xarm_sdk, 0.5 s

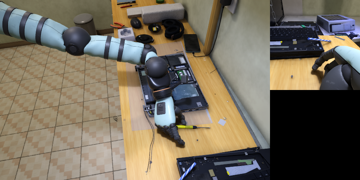R 649 -332 15, 47 -23 -86, -43 -90 0, 44, tips 15 6 123, 24 88 124, 5 44 75, -11 40 66, -27 37 60. Base. Camera 495 -667 610, 2 69 -73, 99 -12 -8
arm.set_servo_cartesian([649.2, -332.4, 15.3, 179.9, -31.2, -25.7])
arm.set_gripper_position(393)
arm.move_thumb(14.8, 6.2, 123.1)
arm.move_index(24.2, 87.6, 124.2)
arm.move_middle(5.0, 43.5, 74.8)
arm.move_ring(-11.3, 39.9, 66.3)
arm.move_little(-27.0, 37.5, 60.1)
base.move(0.0, 0.0, 0.0)

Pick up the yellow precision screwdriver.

arm.set_servo_cartesian([652.1, -322.0, 18.0, 182.5, -30.4, -27.0])
arm.set_gripper_position(158)
arm.move_thumb(15.8, 24.6, 108.6)
arm.move_index(22.7, 67.9, 109.8)
arm.move_middle(5.0, 43.5, 75.1)
arm.move_ring(-11.3, 40.0, 66.6)
arm.move_little(-27.1, 36.7, 59.6)
base.move(0.0, -0.1, 0.0)
